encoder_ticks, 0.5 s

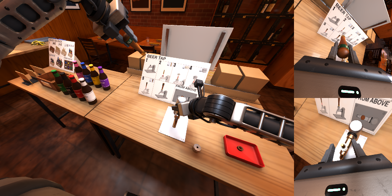R joints 65 40 -77 122 -144 70 55, 473 -53 149, 62 32 -72, 46 -89 1, 54. L joints 103 57 -72 105 -93 71 62, 532 193 405, 65 -36 -67, 0 -88 48, 30. Torso joints 435. Base. Camera 121 21 495, 72 19 -67, 25 -97 0
2785,2498,1173,3435,410,2846,2677,54,3219,2693,1228,3237,986,2854,2757,30,435,0,0,2048

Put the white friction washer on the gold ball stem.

2833,2570,1208,3535,535,2902,2638,54,3219,2692,1228,3238,986,2854,2758,0,435,0,0,2048
